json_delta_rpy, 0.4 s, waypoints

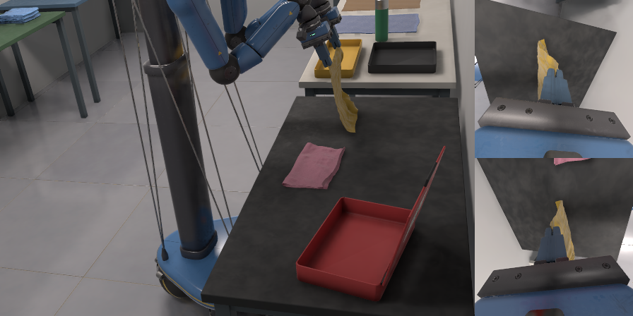R 429 74 255, 35 3 -94, -93 -8 -35, 1. L 411 282 243, 35 3 -94, 93 8 35, 2. Base. Camera 886 -1685 923, -37 80 -48, 93 36 -11

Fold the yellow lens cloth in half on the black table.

{"right": {"position": {"x": 39.3, "y": 4.7, "z": 40.1}, "rotation": {"roll": 0.6, "pitch": -6.5, "yaw": 0.0}, "grip": 0.00}, "left": {"position": {"x": 39.0, "y": 3.1, "z": 26.6}, "rotation": {"roll": 0.5, "pitch": -6.5, "yaw": 0.0}, "grip": 0.01}, "base": {"forward": 0.1, "left": -0.1, "turn_left": 0.0}}
